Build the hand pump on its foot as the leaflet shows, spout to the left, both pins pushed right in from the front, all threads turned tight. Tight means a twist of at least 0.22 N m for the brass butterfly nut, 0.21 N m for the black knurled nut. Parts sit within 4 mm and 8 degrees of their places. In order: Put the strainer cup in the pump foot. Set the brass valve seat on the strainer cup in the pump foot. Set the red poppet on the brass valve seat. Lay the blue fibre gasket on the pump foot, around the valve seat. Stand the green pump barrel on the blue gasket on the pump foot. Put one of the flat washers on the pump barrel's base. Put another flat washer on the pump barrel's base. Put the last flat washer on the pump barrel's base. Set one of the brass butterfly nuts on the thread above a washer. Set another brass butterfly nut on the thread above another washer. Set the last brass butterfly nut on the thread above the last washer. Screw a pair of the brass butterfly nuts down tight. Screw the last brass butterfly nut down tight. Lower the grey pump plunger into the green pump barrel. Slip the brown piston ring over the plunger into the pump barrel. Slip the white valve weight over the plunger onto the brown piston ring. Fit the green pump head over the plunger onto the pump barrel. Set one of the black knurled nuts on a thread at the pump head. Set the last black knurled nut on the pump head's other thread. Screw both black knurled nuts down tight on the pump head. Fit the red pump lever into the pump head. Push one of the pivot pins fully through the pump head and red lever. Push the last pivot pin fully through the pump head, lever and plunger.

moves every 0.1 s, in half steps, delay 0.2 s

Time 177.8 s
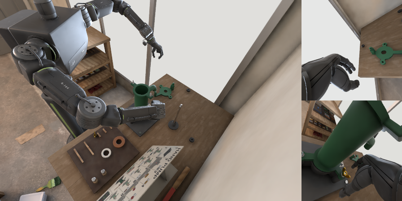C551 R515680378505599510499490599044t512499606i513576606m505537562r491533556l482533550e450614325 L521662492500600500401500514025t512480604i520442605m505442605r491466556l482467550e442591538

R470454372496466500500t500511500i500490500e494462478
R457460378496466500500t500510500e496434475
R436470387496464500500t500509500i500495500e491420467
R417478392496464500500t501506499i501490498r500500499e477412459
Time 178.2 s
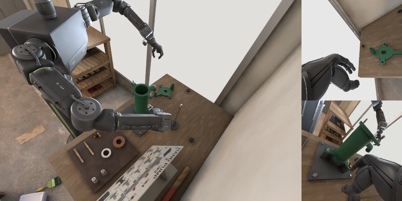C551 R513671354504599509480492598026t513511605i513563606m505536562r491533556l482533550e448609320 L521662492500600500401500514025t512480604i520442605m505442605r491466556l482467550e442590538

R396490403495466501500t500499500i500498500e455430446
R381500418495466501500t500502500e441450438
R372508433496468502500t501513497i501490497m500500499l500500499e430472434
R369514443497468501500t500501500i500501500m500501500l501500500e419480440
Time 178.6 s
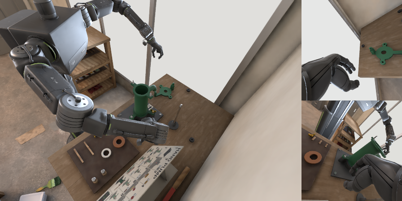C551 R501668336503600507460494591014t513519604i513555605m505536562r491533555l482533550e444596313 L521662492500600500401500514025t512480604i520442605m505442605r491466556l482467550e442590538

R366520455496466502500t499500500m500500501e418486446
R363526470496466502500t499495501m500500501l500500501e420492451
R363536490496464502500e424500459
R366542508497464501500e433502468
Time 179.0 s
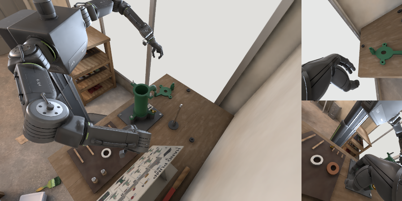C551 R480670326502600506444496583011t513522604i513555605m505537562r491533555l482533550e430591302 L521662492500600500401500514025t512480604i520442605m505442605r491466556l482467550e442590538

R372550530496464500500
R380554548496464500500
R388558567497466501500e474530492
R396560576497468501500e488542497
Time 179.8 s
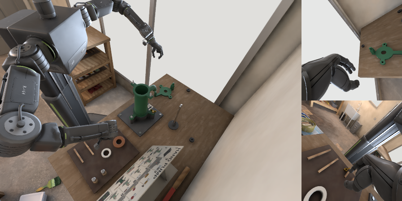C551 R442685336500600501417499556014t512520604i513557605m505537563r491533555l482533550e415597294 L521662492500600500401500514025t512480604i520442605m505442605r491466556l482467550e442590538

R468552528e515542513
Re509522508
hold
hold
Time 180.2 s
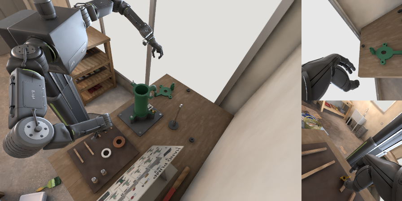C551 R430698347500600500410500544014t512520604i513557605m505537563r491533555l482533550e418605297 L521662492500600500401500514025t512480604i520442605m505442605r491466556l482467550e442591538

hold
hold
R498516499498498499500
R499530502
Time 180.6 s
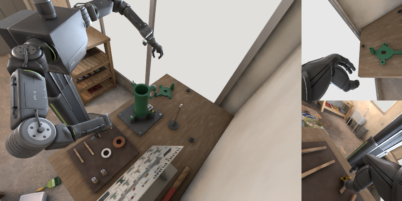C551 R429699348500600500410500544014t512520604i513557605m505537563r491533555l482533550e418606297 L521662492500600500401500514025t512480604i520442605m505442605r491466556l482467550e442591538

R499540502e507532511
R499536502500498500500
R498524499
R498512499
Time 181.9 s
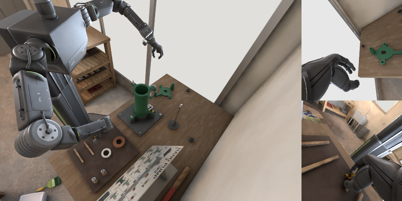C551 R430706348500600500409500542014t512520604i513557605m505537563r491533555l482533550e420611299 L521662492500600500401500514025t512480604i520442605m505442605r491466556l482467550e442590538

Rt500502500i500497500
Rt500504500i500495500
Rt500504500
Rt500504500i500495500
Rt500503500i500495500
Rt499503500i500495500
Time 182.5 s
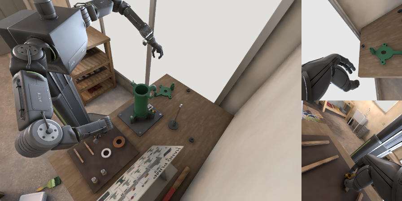C551 R430706348500600500409500542010t513523604i513554605m505537563r491533555l482533550e420612299 L521662492500600500401500514025t512480604i520442605m505442605r491466556l482467550e442590538

Rt499500500i500498500
Rt500506498i501493497m500500499l501500499
Rt501513496i502488495m500500497r500500498l501500498
Rt502517494i503485493
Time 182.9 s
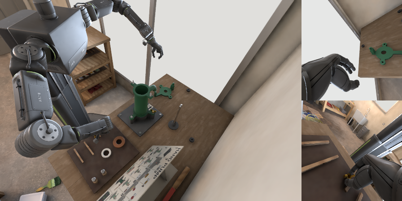C551 R430706348500600500409500542006t513525605i513551606m505537563r491533555l482533550e420612299 L521662492500600500401500514025t512480604i520442605m505442605r491466556l482467550e442590538

Ri503486495m500500497r500500497l501500498
Rm500500497l501500498
Rt502515495r500500498
Ri501485494m500500497r500500498l500500498
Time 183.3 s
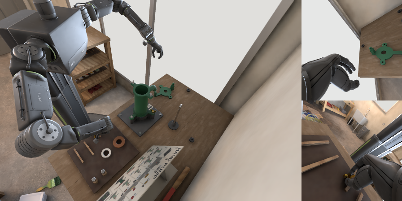C551 R430706348500600500409500542004t513526604i514549605m505537560r491533553l482533548e420612299 L521662492500600500401500514025t512480604i520442605m505442605r491466556l482467550e442590538

Rr500500498l500500498
hold
Rm500500498r500500498l500500498
R498488499501502498500
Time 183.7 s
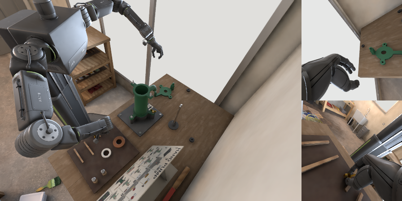C551 R430706348500600500409500542003t513527604i515549605m505537557r492533551l482533546e420612299 L521662492500600500401500514025t512480604i520442605m505442605r491466556l482467550e442590538

R500468500501504498500
R505452503500514500500t503514496m500500498r500501499l500501499
R512448507500526500500
R517454510500538500500
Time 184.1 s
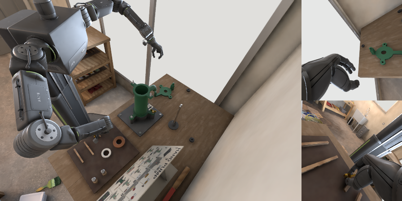C551 R430704348500600500410500543003t513527604i515549605m505537555r492533549l482533544e419611298 L521662492500600500401500514025t512480604i520442605m505442605r491466556l482467550e442590538

R521458512500544500500
R522462510500546500500m500501499r500501499l500501499
R524462511500546500500
R524464511500548500500
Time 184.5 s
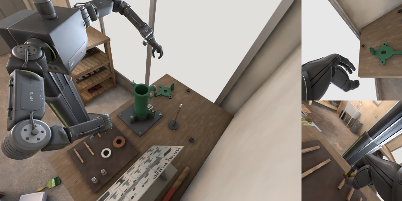C551 R432696350500600500419500559003t514527604i515549605m505537553r492534548l482534543e414607296 L521662492500600500401500514025t512480604i520442605m505442605r491466556l482467550e442590538

R523464513500548500500
R524466514503548499500r500501499
R524468514503548499500
R527472513501548498500
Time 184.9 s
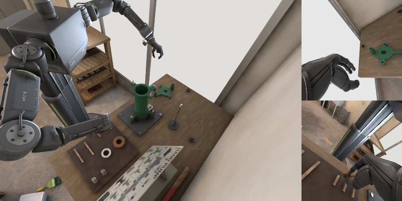C551 R437690351500600499438501579004t514527604i515549605m505538552r492535547l481535543e409604294 L521662492500600500401500514025t512480604i520442605m505442605r491466556l482467550e442590538

R529474514500546500500
R529478514500546500500e490490497
R530480515500548500500e495486497
R531482518501548498500e497488498
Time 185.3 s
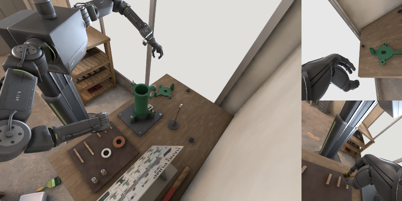C551 R441685354500600500462500593004t514527604i515549605m505538552r492536547l481535543e405603292 L521662492500600500401500514025t512480604i520442605m505442605r491466556l482467550e442590538

R533484519501548498500e497492498
R534488517501546498500
R536492518501546498500
R536494518501548498500
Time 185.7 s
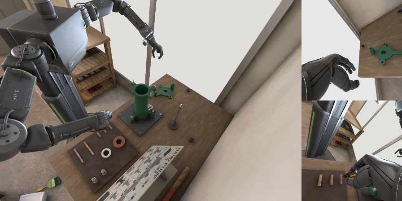C551 R447682357500600500489500599004t514527604i515549605m505538552r492536547l481535543e405601292 L521662492500600500401500514025t512480604i520442605m505442605r491466556l482467550e442590538

R537496519500548500500
R537498519500548500500
R539498520500548500500
R538500522501548498500
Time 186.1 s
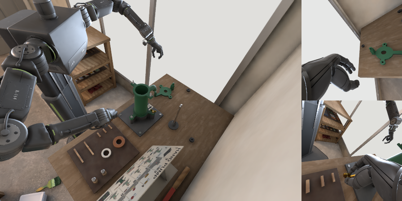C551 R453681360500600500517500599004t514527604i515549605m505538552r492536547l481535543e405601292 L521662492500600500401500514025t512480604i520442605m505442605r491466556l482467550e442590538

R538498522501548498500
R538498522501548498500
R539498520501548498500
R539498520501548498500
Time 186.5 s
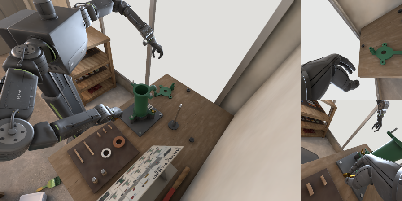C551 R460681363500600499543501590004t514527604i515549605m505538552r492536547l481535543e409602293 L521662492500600500401500514025t512480604i520442605m505442605r491466556l482467550e442590538

R539498520501548498500
R539498520501548498500
R539498520501548498500
R539498520501548498500
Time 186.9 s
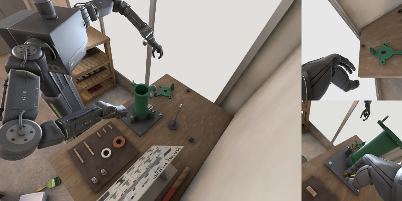C551 R467681366500600500566500575004t514527604i515549605m505538552r492536547l481535543e412605295 L521662492500600500401500514025t512480604i520442605m505442605r491466556l482467550e442590538

R539498520501548498500e535528520
R539498520501550498500
R539498520501550498500
R536510518501544498500
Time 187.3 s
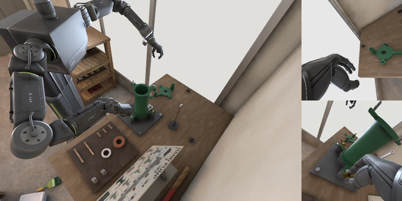C551 R474681370500600500584500555004t514527604i515549605m505538552r492536547l481535543e416611297 L521662492500600500401500514025t512480604i520442605m505442605r491466556l482467550e442590538

R529528514500534500500
R518534508500522500500
R507526504500512500500
hold
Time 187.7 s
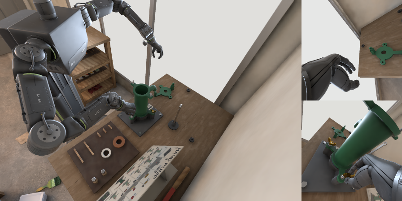C551 R480682373500600500594500534004t514527604i515549605m505538552r492536547l481535543e423617302 L521662492500600500401500514025t512480604i520442605m505442605r491466556l482467550e442590538

R497502501
hold
hold
R500500500499500497500
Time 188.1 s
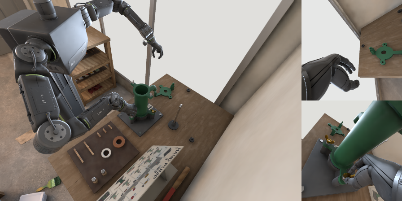C551 R482686373500600500596500526004t514527604i515549605m505538552r492536547l481535543e424619304 L521662492500600500401500514025t512480604i520442605m505442605r491466556l482467550e442590538

R501502498499500495500
R501506498
R499510497
R498514499501500498500
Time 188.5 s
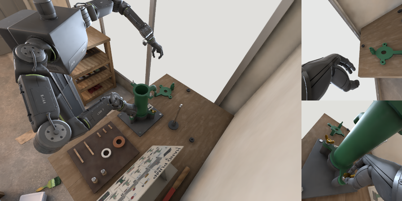C551 R482686373502600500596498526004t514527604i515549605m505538552r492536547l481535543e424620304 L521662492500600500401500514025t512480604i520442605m505442605r491466556l482467550e442590538

R498514499
R498510499
Rt502514495
hold
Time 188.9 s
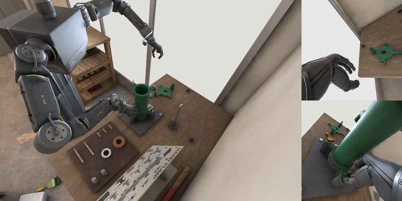C551 R482688373503600500596498526004t514527604i515549605m505538552r492536547l481535543e423621304 L521662492500600500401500514025t512480604i520442605m505442605r491466556l482467550e442590538

hold
Rt501511497i500489496
Rt500504499i500496499
Rt499500500i500501500
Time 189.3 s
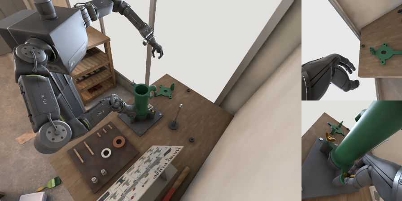C551 R482689373503600500596497526004t515527604i515549605m505538552r492536547l481535543e423621304 L521662492500600500401500514025t512480604i520442605m505442605r491466556l482467550e442590538

Rt500499500i501502500
Rt500499500i501502500
Rt500498500i500502500
Rt500496500i500504500
hold
R497500501t499498500i499504500m500499503r500500501l500499502
Rt499500500i499503500m500499506r500499505
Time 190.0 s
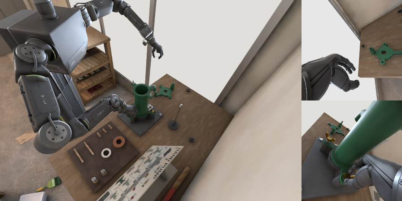C551 R482689373503600500596497526009t515523605i515552605m505538552r492536547l481535543e423621304 L521662492500600500401500514025t512480604i520442605m505442605r491466556l482467550e442590538

Rt498501500m500499507r500499504l501498505
Ri499501500m500499506r500499506l500500503
Rt499500500m500500504l500500502
Rm500500502r500499504l500500501
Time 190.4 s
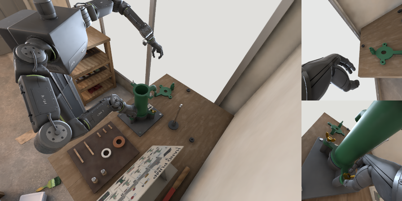C551 R482689373503600500596497526013t514521605i514557605m505537557r492535550l482534545e423621304 L521662492500600500401500514025t512480604i520442605m505442605r491466556l482467550e442590538

Rm500500502l501499503
Rm500500501
hold
Lt504498501i501497501
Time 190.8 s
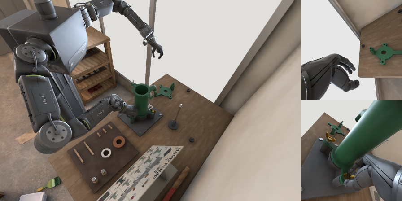C551 R482689373503600500596497526012t513522605i513557605m505536561r492534555l482533548e423621304 L521662492500600500401500514025t512480604i520442605m505442605r491466556l482467550e442590538

Lt523488499i502480500m500489503r500501504l501500501
Lt539471488i503457492m500467503r499494526l500501511
Lt540456474i502448481m499442490r496460545l494482534
Lt521449463i500460480m498443481r494423530l484446532
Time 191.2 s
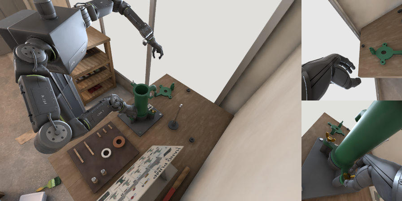C551 R482689373503600500596497526012t513522605i513557605m505536562r492533555l482533550e423621304 L521662492500600500401500514028t525475605i521431606m505437607r491467558l482467550e442590538

Lt498456466m498460477r495421505l484430510
Lt489473479i500493493l487448493
Lt491489492i500499499l496479488
Lt496502505i501506505m500520513r500503502l499498498
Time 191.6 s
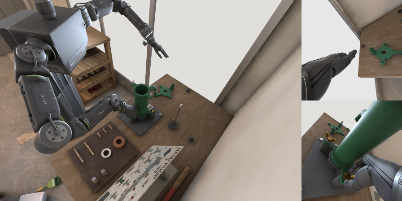C551 R482689373503600500596497526012t513522605i513557605m505536562r492533555l482533550e423621304 L521662492500600500401500514032t558425570i522385587m504376592r486401598l469423588e442590538

Lt494510512i502515512m500566513r503545514l501516509
Lt487515515i502519513m501591483r505580493l510552507
Lt481515511m501571451r506576460l516566479
Lt484512506i501508504m501532454r503544452l513550463
